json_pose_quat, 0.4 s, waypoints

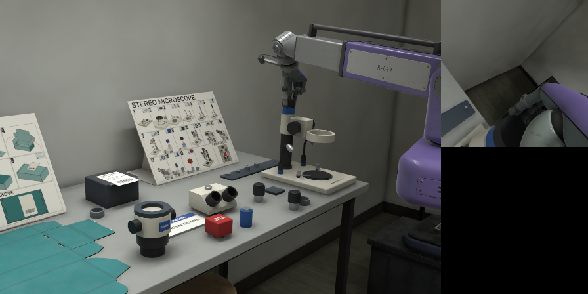R 660 -430 267, -1 1 -100, 10 -100 -1, 54, tips 15 13 122, 23 82 123, 6 82 123, -9 31 76, -18 32 68. Base. Camera -48 1162 530, 51 -82 -24, -85 -53 3
{"arm": {"position": [0.660, -0.430, 0.267], "rotation": [0.005, -0.999, -0.048, 0.006], "gripper": 0.054, "thumb": [0.015, 0.013, 0.122], "index": [0.023, 0.082, 0.123], "middle": [0.006, 0.082, 0.123], "ring": [-0.009, 0.031, 0.076], "little": [-0.018, 0.032, 0.068]}, "base": [0.000, 0.000, 0.000]}

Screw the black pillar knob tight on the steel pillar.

{"arm": {"position": [0.660, -0.430, 0.268], "rotation": [0.002, -0.850, -0.526, 0.000], "gripper": 0.053, "thumb": [0.014, 0.013, 0.122], "index": [0.023, 0.081, 0.123], "ring": [-0.009, 0.031, 0.077], "little": [-0.018, 0.033, 0.070]}}
